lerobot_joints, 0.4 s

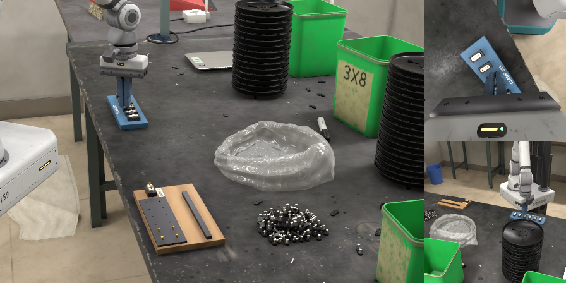R joints -61 17 125 0 38 -36, 261 359 805, 0 0 -100, -99 -13 0, 4. Torso joints 356. Camera 919 -1003 1385, -27 87 -42, 95 31 3
{"j1.pos": -60.8, "j2.pos": 17.3, "j3.pos": 124.7, "j4.pos": -0.1, "j5.pos": 38.2, "j6.pos": -36.3, "grip.pos": 3, "t1.pos": 355.6}

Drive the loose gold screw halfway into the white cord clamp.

{"j1.pos": -60.9, "j2.pos": 17.5, "j3.pos": 124.9, "j4.pos": 0.0, "j5.pos": 37.8, "j6.pos": -24.8, "grip.pos": 0, "t1.pos": 355.6}
